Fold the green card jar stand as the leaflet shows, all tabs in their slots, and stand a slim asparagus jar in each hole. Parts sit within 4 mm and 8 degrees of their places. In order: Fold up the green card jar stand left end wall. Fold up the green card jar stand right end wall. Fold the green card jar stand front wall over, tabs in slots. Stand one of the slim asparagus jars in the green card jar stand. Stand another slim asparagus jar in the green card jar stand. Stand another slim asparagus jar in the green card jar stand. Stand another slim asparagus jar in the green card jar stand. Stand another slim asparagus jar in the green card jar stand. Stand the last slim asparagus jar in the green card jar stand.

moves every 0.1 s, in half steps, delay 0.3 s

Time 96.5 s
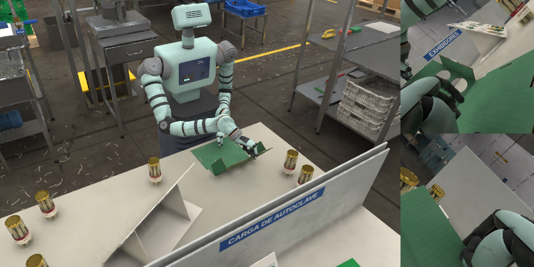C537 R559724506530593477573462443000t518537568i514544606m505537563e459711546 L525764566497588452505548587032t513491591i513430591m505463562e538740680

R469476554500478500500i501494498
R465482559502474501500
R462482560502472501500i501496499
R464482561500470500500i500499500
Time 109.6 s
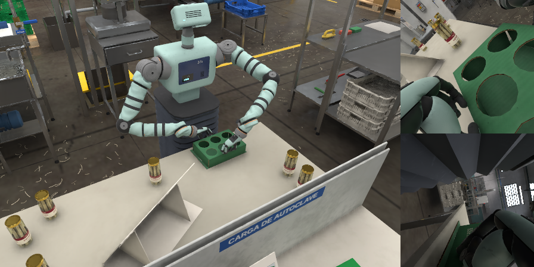C537 R513762581559579486564464568000t517537567i514540604m505537563e402725566 L535754545497600504584500554016t514480590i514440592m505463563e593683611

R501498498 L499518506t500500501i500503499m500500498
R494494508 L500508504t500496499i501507498m500500497
R486470511 L501480503t500493498i501509497
R477440507i500501500 L501444503t500494499i501507498m500500497
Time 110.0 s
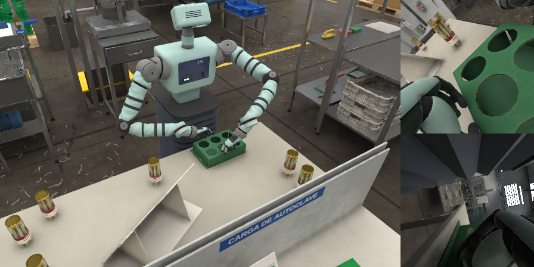C537 R513762581559579486564465568000t517537567i514541605m505537563e402725566 L535754545498600505584499554016t514480590i514441591m505463563e593683611

R470420498e469478495 L510418511t500503501i499495502m500500502e524444511
R468412488i500502501 L527412523m500500502e531442523
R465414471 L546422534m500500503e541450545
R460422451 L564434544e545458560
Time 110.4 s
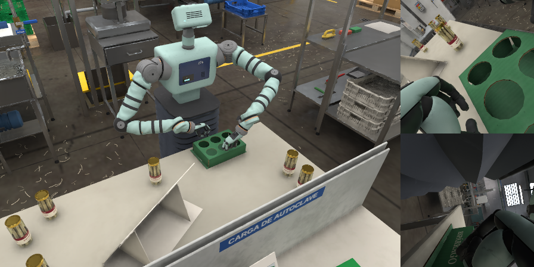C537 R509753582559579485564465568000t517537567i515539604m505537563e398724567 L536746545498600505585499553007t514475589i515448589m506463559e594679611

R458428442 L551456534
R458430442 L521482516
R469450457
hold
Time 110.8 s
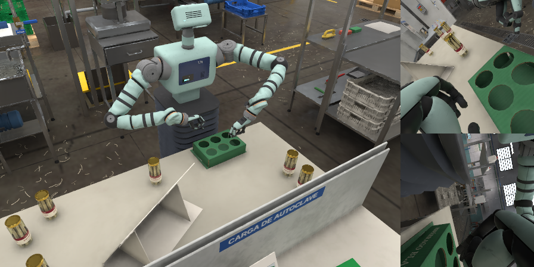C537 R500736573559579485564465568000t517537567i515541605m505537563e390712559 L547731553498600504584499554016t514480590i514441592m505464562e603667621

hold
R501498503
hold
Lt500501502i500498503m500500502
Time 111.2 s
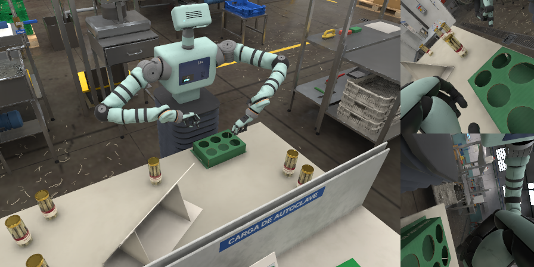C537 R495728566559579485564465568000t517537567i515540605m505537563e384696552 L548730554498600505585499553016t514481590i514441592m505463562e604666623

Lt501507509i500491510m499498514
Lt501518513i501480513m498486531
Lt501526511i502477510m498460540
Lt499523505i504482504m499450530
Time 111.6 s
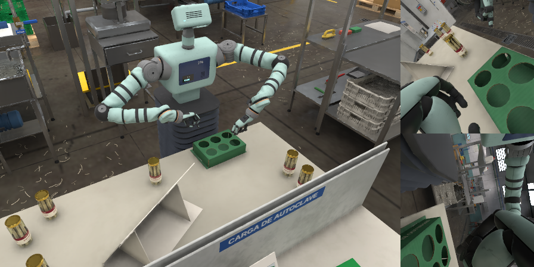C537 R496728566559579485564465568000t517537567i515540605m505537563e384696552 L548730554498600505585499553017t514481591i514439593m505464563e604666623

Lt498515500m500463513
Li502495499m500478501
hold
hold
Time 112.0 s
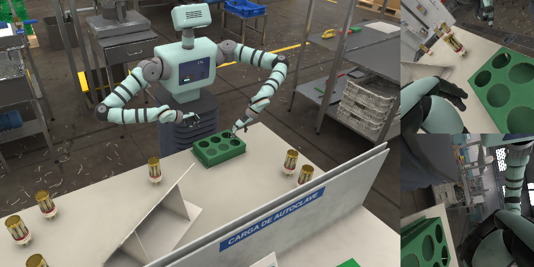C537 R496728566559579485564465568000t517537567i515540605m505537563e384696552 L548730554498600505585499553075t514506604i516414605m503424606e604666623

Lm500498500
hold
hold
hold
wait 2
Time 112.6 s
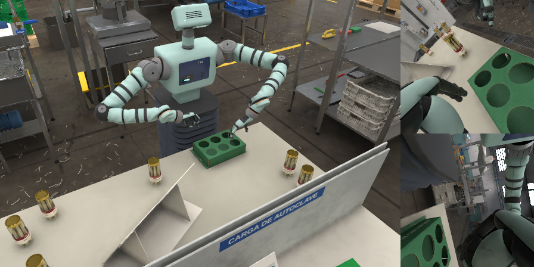C537 R496728566559579485564465568000t517537567i515540605m505537563e384696552 L548730554498600505585499553081t513511603i517411604m503411605e604666623

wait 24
R478484470496504505500 L535494485490496493500t500495502i500502501m500503500
R457470439490506507500 L571490468478492486500t500492502m500501500
R451466430490506508500 L582490464475490482500t500486503i500506502m500504501
R451466430490508508500 L583490467475488482500t500498500i500503500m500504500
R451466430490508508500 L584490465475490482500t500494501i500504501
R450468431490508508500 L582490464475490482500t500505499i500499500m500501500
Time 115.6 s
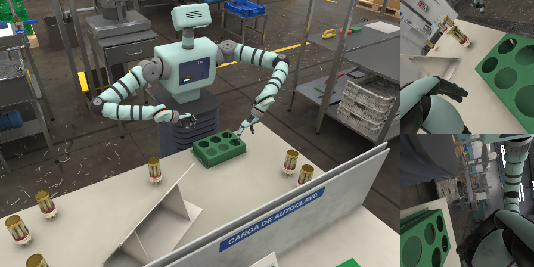C537 R490724557556580480567470568000t517537567i515540605m505537563e380687552 L558729549505600495582499557081t513506605i517413605m503412605e606665626

R449468429490508508500 L582492464475488482500i500498499m500501500e505498513
R449468429487508509500 L580492464475490482500m500500501
R449468429487508509500 L580490464475490482500m500501500
R453470435490506508500 L582492464475490482500
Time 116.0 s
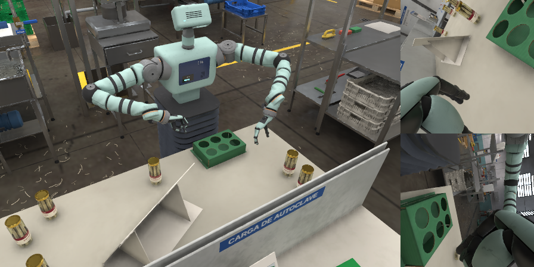C537 R479717540549582471573479565000t517537567i515540605m505537563e374672555 L577727541519596478577499563073t513502605i517418607m503416605e608666631

R472480461 L582492464476490480500
L576492468477490483500m500499500
R497498501499502502500 L546494481485492489500m500499500
hold
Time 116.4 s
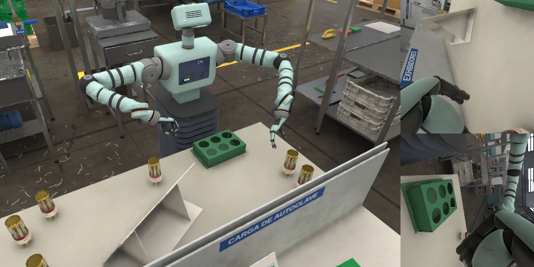C537 R469710525543582462576489563000t517537567i515540605m505537563e371662558 L596726532534587464572500569075t513505605i517419607m503417605e608667632

L500496500
R498496504 L499496502498500499500
hold
hold
